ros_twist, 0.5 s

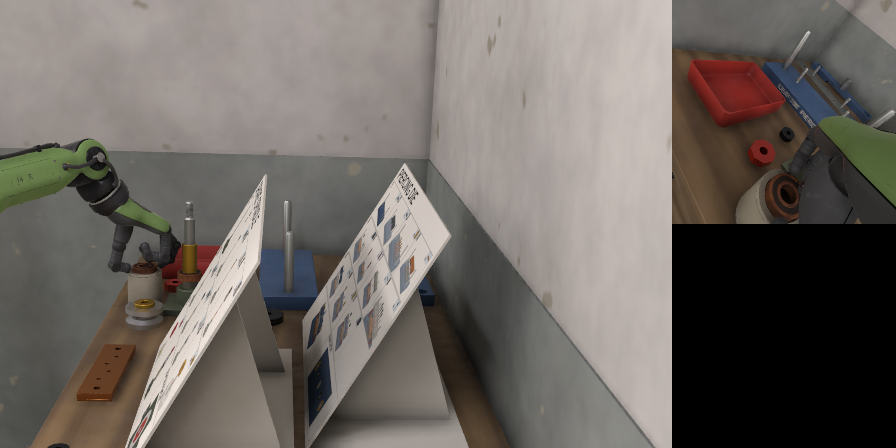R 450 -298 52, 0 0 -100, 91 -41 0, 29, tips 15 17 107, 16 77 108, 6 44 75, -10 40 66. Base. Camera -556 -1371 518, 80 55 -25, 57 -82 3

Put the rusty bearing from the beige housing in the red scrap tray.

twist: {linear: {x: 0.000, y: 0.000, z: 0.000}, angular: {x: 0.00, y: 0.00, z: 0.00}}
gripper: {position: 0.021}
thumb: {thumb_x: 0.000, thumb_y: 0.007, thumb_z: -0.001}
index: {index_x: 0.001, index_y: -0.005, index_z: -0.002}
middle: {middle_x: 0.000, middle_y: 0.001, middle_z: -0.005}
ring: {ring_x: 0.000, ring_y: 0.000, ring_z: -0.007}
cmd_vel: {linear: {x: 0.000, y: 0.000}, angular: {z: 0.000}}
